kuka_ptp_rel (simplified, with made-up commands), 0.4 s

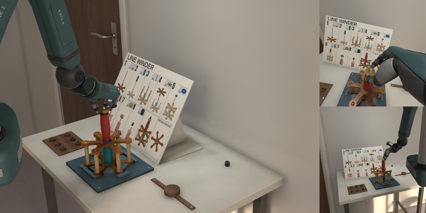R joints -38 28 139 -34 44, 410 315 974, -3 51 -86, 100 7 1, 13, tips 14 26 124, 15 65 125, 7 43 65. Torso joints 716. Camera 184 -971 1538, 28 87 -40, 95 -31 -3

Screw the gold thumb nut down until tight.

PTP_REL {A1 0.56, A2 8.38, A3 4.22, A4 -24.83, A5 18.31}
GRIP(0.0)
SET_middle({middle_x 0.0, middle_y 1.0, middle_z -0.6})
